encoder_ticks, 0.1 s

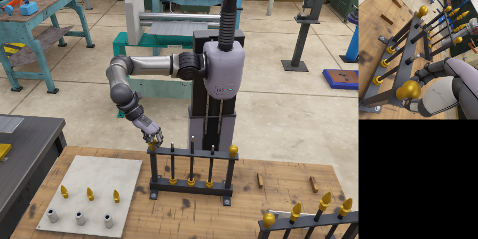R joints 155 84 35 98 124 74 133, 436 -317 232, -2 -1 -100, 53 85 -2, 24, tips 12 20 104, 20 57 105, 5 56 105, -8 36 46. Torso joints 828. Base. Camera 1177 -276 906, -79 6 -61, 7 100 0
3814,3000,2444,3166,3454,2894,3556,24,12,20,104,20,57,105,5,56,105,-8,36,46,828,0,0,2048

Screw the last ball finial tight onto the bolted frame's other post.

3864,3100,2466,3268,3265,2865,3830,9,14,37,100,19,49,103,5,48,103,-8,36,46,828,0,0,2048
